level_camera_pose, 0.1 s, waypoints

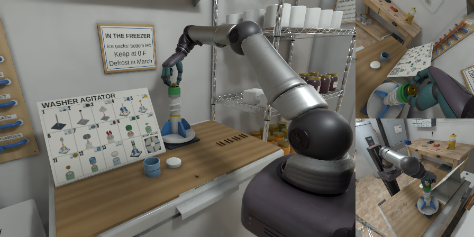R -24 140 905, 0 100 0, -85 0 -52, 26, tips 15 26 124, 24 67 126, 6 68 125, -10 40 66, -21 39 60. Base. Camera 432, -1 33 95, 100 4 0
R494535476500600500415500448026t500500500i500500500m500500500r500500500l500500500 B500500500

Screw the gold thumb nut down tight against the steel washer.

R494535476500600500414500448020t500503500i500495500m500496500l499501499 B499500500
